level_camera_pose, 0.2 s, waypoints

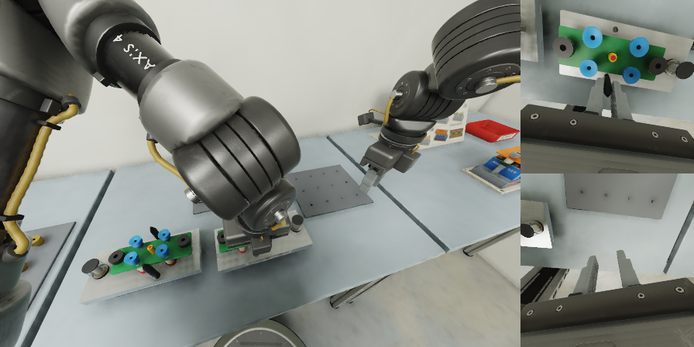R 267 309 293, 0 100 0, 83 0 55, 30. L -11 372 177, -4 99 15, 97 0 23, 13. Base. Head 1 43. Camera 1352, 0 68 73, 100 0 0
R567577323500600500583500555030 L497593294496599515597500523013 B500500500 E500500

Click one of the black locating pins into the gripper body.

L497594294496599515597500523000 E499500
